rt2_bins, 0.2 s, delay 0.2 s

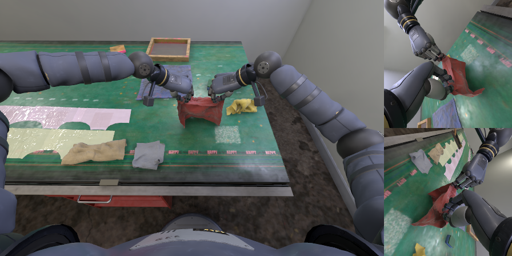R 577 -103 1053, 33 3 -94, 2 100 4, 0, tips 16 41 123, 24 55 126, 6 52 125, -11 43 56, -22 42 51. L 578 35 1053, 33 -4 -94, -2 100 -5, 0, tips 17 -40 123, 24 -55 126, 7 -53 125, -10 -43 56, -22 -42 51. Base. Head 0 55. Camera 122 0 1500, 57 0 -82, 0 -100 0

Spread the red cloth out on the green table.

0 114 128 122 128 132 128 255 128 128 128 128 128 128 128 128 128 128 128 128 128 128 128 114 128 122 128 132 128 255 128 128 128 128 128 128 128 128 128 128 128 128 128 128 128 128 128 128 128 128
